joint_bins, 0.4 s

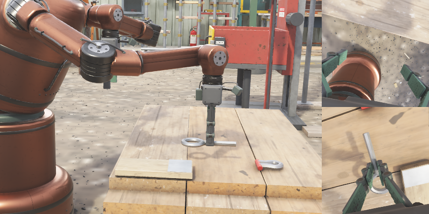R joints 73 51 -40 74 65 -94 31, 817 -356 501, 1 0 -100, -2 -100 0, 14. L joints 95 25 -65 132 83 -105 124, 443 -85 618, 0 0 -100, 0 -100 0, 138. Torso joints 66. Camera 746 -1804 915, -6 98 -21, 100 7 2

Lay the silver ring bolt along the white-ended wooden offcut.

92 168 148 181 146 128 135 0 128 128 128 128 128 128 128 255 128
